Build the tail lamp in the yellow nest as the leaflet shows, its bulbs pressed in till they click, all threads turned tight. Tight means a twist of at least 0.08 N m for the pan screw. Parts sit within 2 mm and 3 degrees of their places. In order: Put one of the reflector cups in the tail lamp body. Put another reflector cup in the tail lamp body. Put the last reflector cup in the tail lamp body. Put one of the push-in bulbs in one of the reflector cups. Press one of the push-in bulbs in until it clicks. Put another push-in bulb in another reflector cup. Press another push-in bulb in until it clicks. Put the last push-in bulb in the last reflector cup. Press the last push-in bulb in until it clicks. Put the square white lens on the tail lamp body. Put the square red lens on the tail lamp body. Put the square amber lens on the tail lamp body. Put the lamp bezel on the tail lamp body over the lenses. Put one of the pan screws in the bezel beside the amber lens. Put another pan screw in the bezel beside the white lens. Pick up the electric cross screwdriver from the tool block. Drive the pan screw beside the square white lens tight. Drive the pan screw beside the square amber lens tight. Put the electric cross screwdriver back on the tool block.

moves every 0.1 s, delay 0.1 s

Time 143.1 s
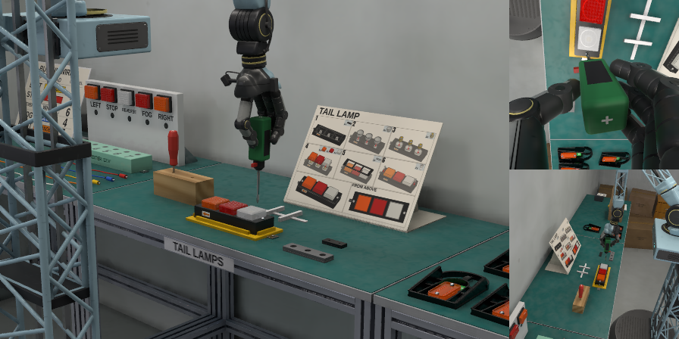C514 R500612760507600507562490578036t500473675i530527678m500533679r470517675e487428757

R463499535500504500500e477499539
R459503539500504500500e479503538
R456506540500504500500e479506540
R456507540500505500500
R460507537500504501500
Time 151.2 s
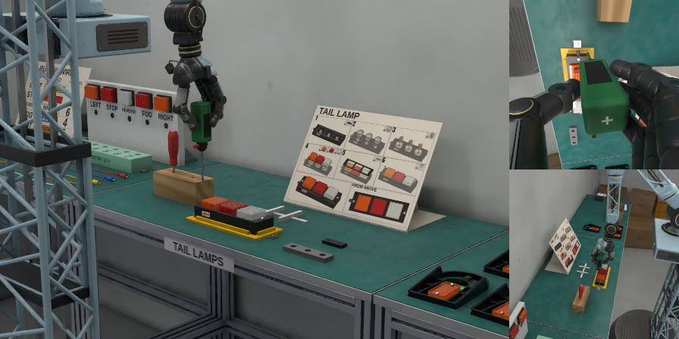C514 R461610804511599508571486570037t500474674i530528678m500533678r470517675e451426798

R486498551500504500500
R485501553500505500500
R486501548500504500500
R488501540500503500500
R493500528
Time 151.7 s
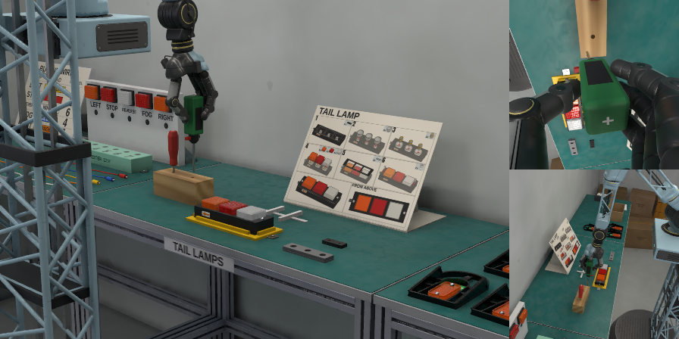C514 R454610828512599506576487564036t500474675i530528678m500534679r470517675e432427808

R495500518501501500500
R498500508
R500499503
hold
hold
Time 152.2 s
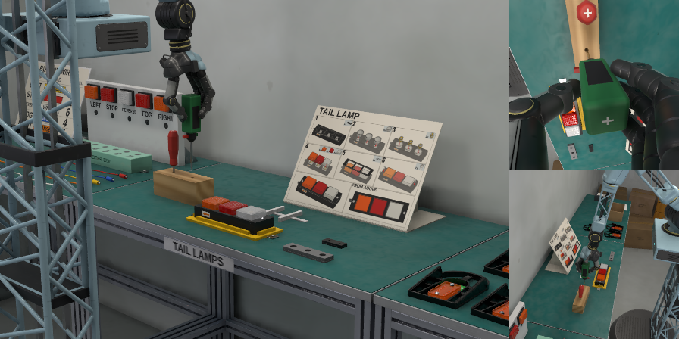C514 R452610835512599506577487563036t500474675i530528678m500534679r470517675e426429812

R499506500
R499512500499500499500
R500513500
R499509500
R500506499500501499500
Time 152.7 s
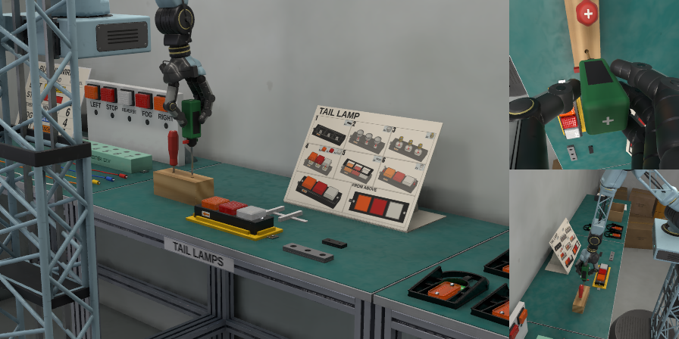C514 R452614836513599506577487563036t500474675i530528678m500534679r470517675e426432815

R500505499
R499504500
hold
hold
hold
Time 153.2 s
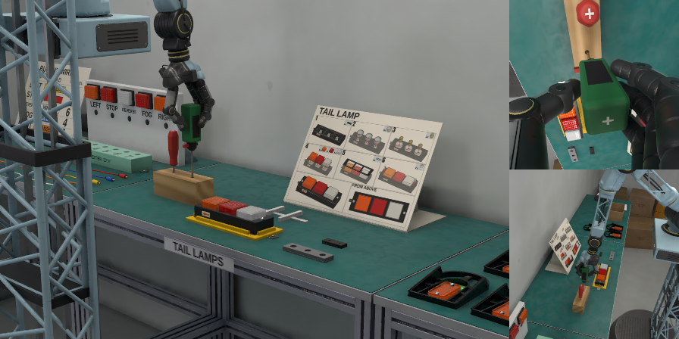C514 R452617835513599505577486562036t500474675i530528678m500534679r470517675e425435817

R500506500
R500515500
R501525500
R500529500
R500526499
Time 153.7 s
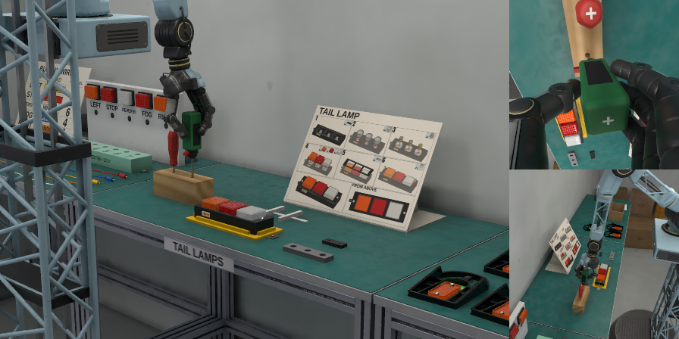C514 R452624835513599505577486562036t500474675i530528678m500534679r470517675e428440820

R500519499
R500509500
hold
hold
R500499499
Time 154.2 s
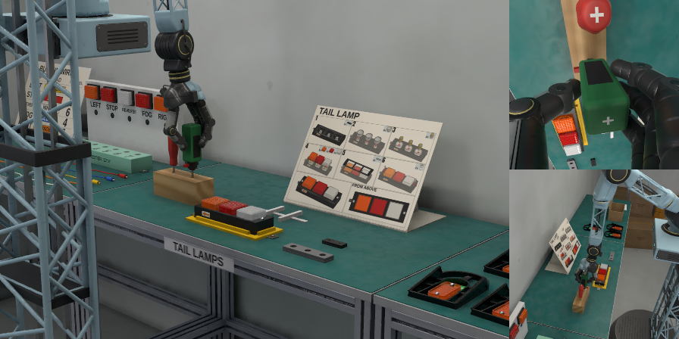C514 R452631835513599505577486562036t500474675i530528678m500534679r470517675e431448825

hold
hold
Rt500509497i500494499m500492498
Rt500499500i500499500m500499500
Ri500501500m500501500r500501500
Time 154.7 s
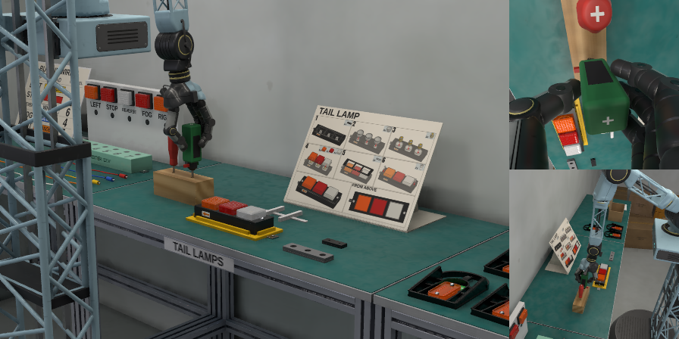C514 R452631835513599505577486562037t500474675i530528678m500534679r470517675e431448825

hold
Rt500500499i500501500m500501500r500502500
Rt500499500i500501500m500501500r500502500
Rt500495500i500505500m500505500r500506501
Rt500489500i500510499m500507499r500515502
Rt500489501i500509500r500517503
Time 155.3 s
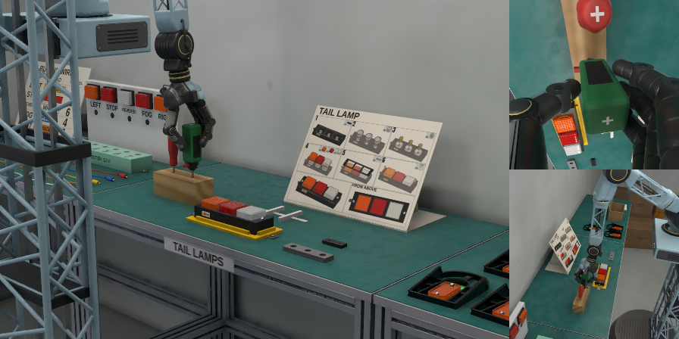C514 R452631835513599505577486562043t500470675i530531678m500537679r470520675e431448824

Ri500504500m500502499r500513502
Rm500499500r500507501
Rm500497500r500504500
R500496500m500497500
R500489500
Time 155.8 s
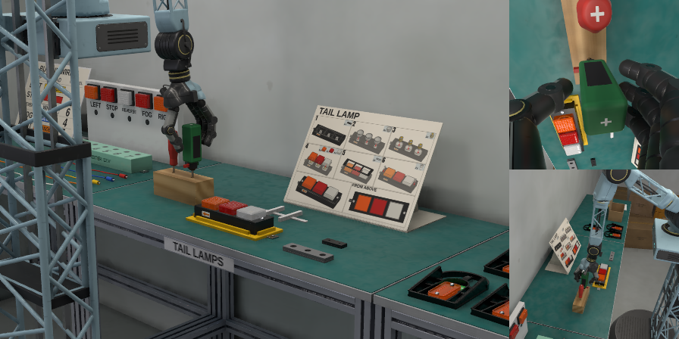C514 R452631835513599505577486562057t500460676i530539678m500541678r470537678e431448824

R500477500
R500466500
R501459500
R500458499
R500463500
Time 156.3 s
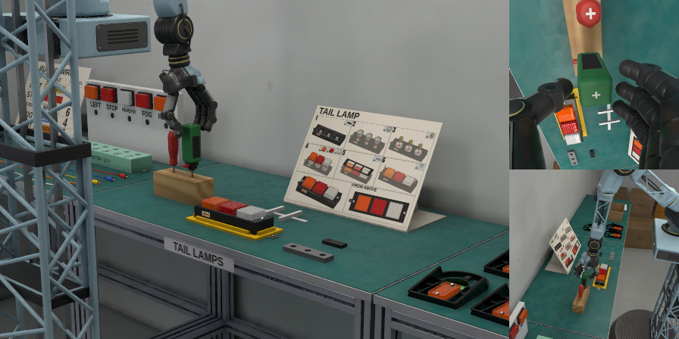C514 R452619835513599506577486562056t500460676i530539678m500539678r470538678e427436818

R500473500
R501484500
hold
hold
hold
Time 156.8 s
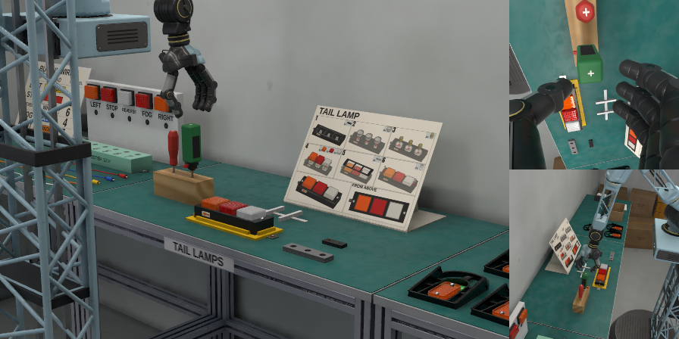C514 R452606835513599506577486562056t500460676i530539678m500539678r470538678e421426811

hold
hold
hold
hold
hold
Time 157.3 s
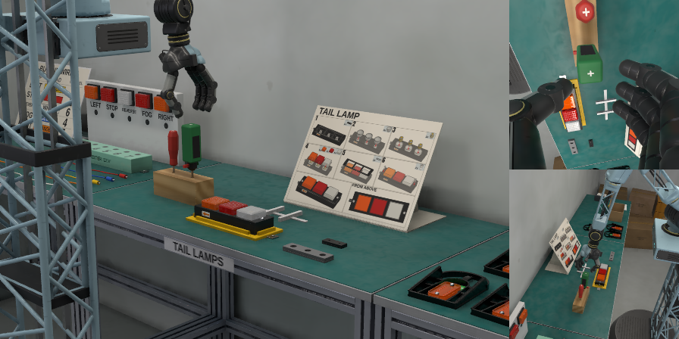C514 R452606835513599505577486562056t500460676i530539678m500539678r470538678e421426811

hold
hold
hold
hold
hold
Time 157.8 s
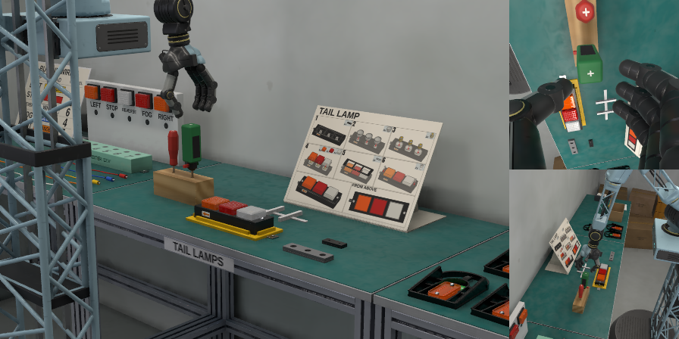C514 R452606835513599505577486562056t500460676i530539678m500539678r470538678e421426811

done
